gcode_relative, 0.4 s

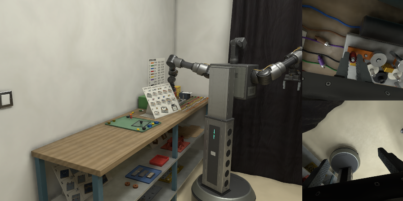R 568 -274 256, 0 0 -100, 0 -100 0, 110. L 59 741 75, 0 0 -100, 90 43 0, 16. Base. Camera -1836 -1163 612, 63 75 -20, 76 -64 0

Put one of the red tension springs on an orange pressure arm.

T2 G91 G1 X0.0 Y0.3 Z-9.2 A0.2 B0.4 C0.0 S0.0
